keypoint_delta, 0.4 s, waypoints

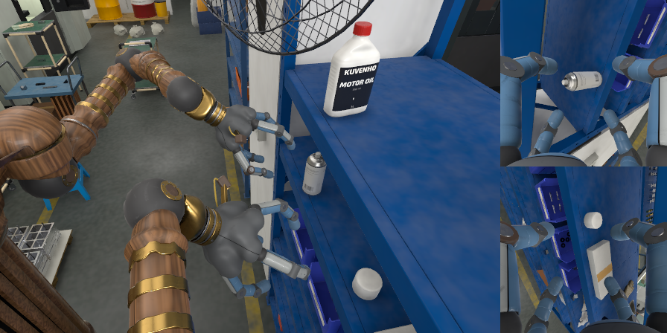R 50 520 335, 66 72 20, 59 -34 -73, 114, tips 0 -69 179, 65 0 179, 0 65 179, -65 0 179. L 58 508 650, 77 64 3, -25 34 -91, 112, tips 0 68 179, 63 0 179, 0 -63 179, -63 0 179. Camera 746, -1 65 76, 100 1 0

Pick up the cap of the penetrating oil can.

R555575522551476502530423506t500502499i503500500m500503500r497500500 L519622622519453457552410435t500500499i505500500m500495500r495500500
